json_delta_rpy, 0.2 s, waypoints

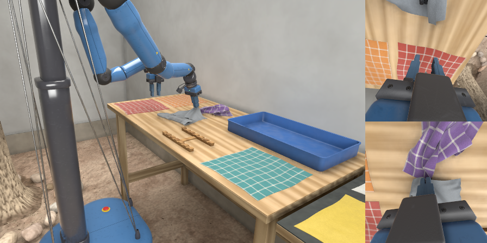R 643 48 56, 29 1 -96, 18 -98 5, 2. L 457 212 111, -1 0 -100, -100 0 1, 32. Base. Camera -263 -1201 478, 52 79 -32, 84 -54 1

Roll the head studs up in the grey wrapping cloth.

{"right": {"position": {"x": 2.8, "y": 0.6, "z": -8.0}, "rotation": {"roll": 0.5, "pitch": 0.0, "yaw": -0.9}, "grip": 0.00}, "left": {"position": {"x": -0.9, "y": -0.4, "z": 0.6}}, "base": {"forward": 0.0, "left": -0.3, "turn_left": 0.0}}
